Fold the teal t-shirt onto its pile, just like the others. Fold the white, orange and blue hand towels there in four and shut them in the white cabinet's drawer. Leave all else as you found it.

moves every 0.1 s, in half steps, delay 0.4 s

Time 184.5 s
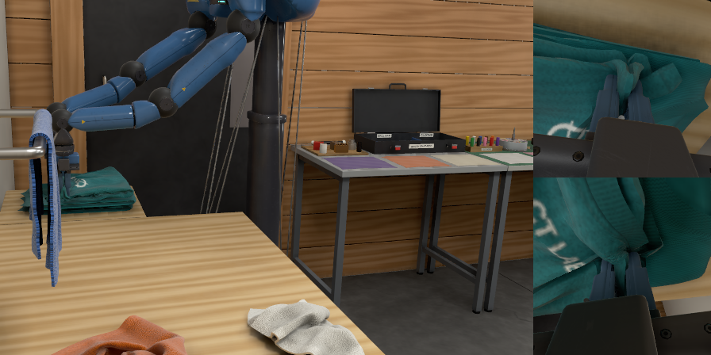C513 R324631759500600500407500463013e376541810 L342631715499600500407499462012e415557743

Re511556511 Le504542501
Re509554508 Le504542501
Re506548506 Le503540500
R497514500e504542504 Le501536501
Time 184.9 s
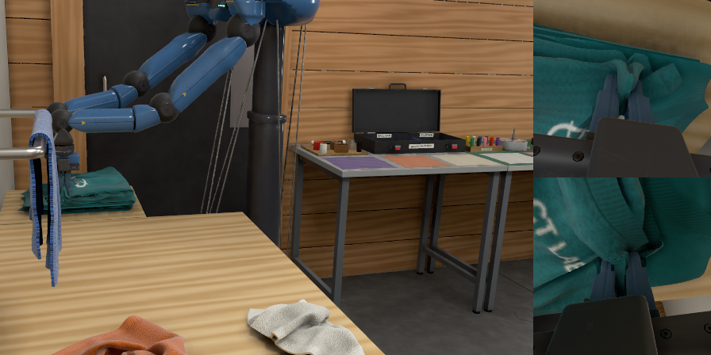C513 R324631759500600499407500463013e379553813 L342631715499600500407499462012e416564743

Re503536503 Le501530501
R499514501e503528503 L500518497e500522500
R499516501e503518503 Le500516500
hold
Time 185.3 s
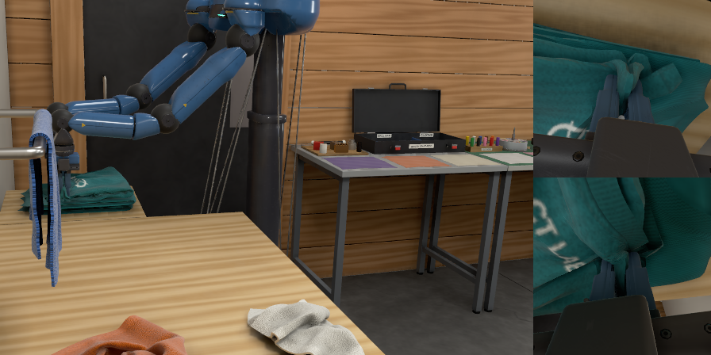C513 R324631759500600499407500463013e380564815 L342631715499600500407499462012e417572744

hold
hold
hold
hold
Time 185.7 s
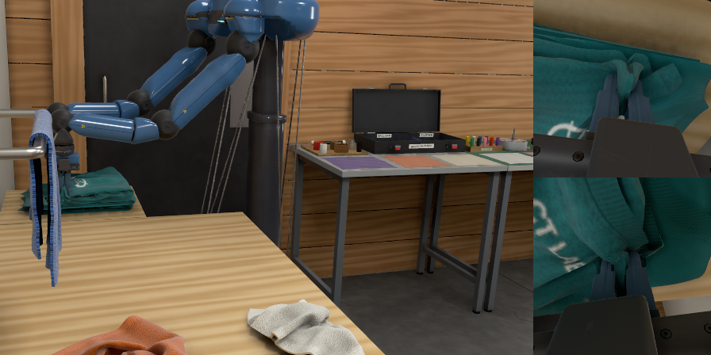C513 R324631759500600499407500463013e381568815 L342631715499600500407499462012e417576744

hold
R497514500503500500510 L497516497499500499510
R493512499503500500509 L494514494
R490512499501500499517 L491512494500500500518
R489510497 L490512493
R490506496501500501514 L490508496500500500514
R490506496 L491506497
R489504497499502501522 L491506497500500500508
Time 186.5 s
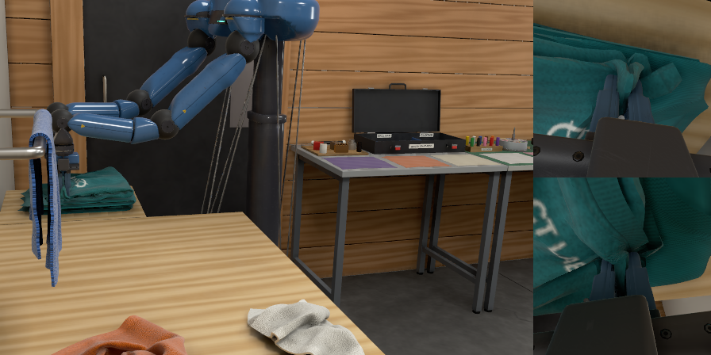C513 R324631759500600500407500463023e380566814 L342630715499600499407499462017e416575743

R490506499 L490506496
R490506496500500503509 L491508497500502500508
R490504496 L491506497
R493506496500500500508 L491508497499500501508
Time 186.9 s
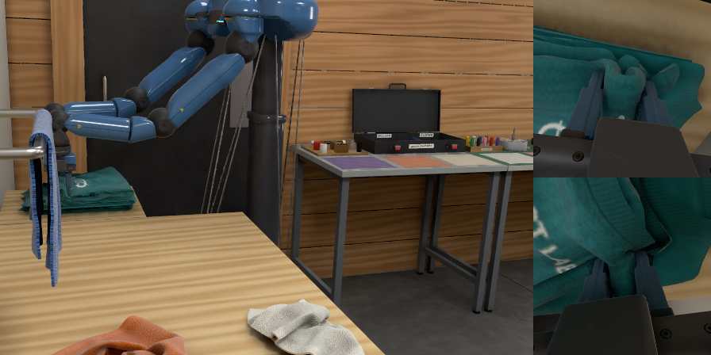C513 R322631758501600501407501463034e378564813 L340631714500600500407500462038e414573743

R493506496 L491506497
R491506497500500500508 L491508497500500500509
R490506496 L490508496
R490506496500500503508 L491508497499500501508
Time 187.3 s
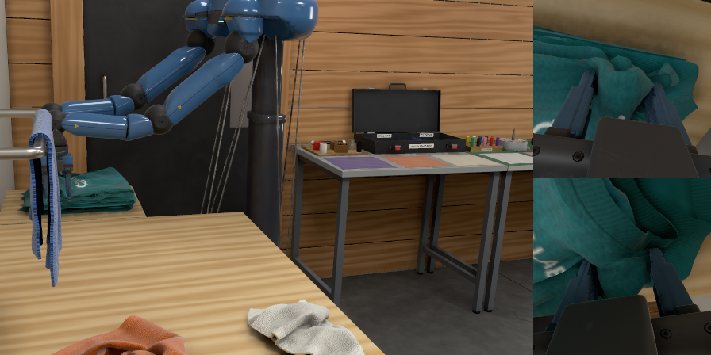C513 R320631757500600500407500463060e376560812 L338631713500600500407500463060e412570742

R490506496500500503500 L491506497
R491506497500500500508 L491508497499500501508
R490506496 L490508496
R490506496500500503500 L491508497
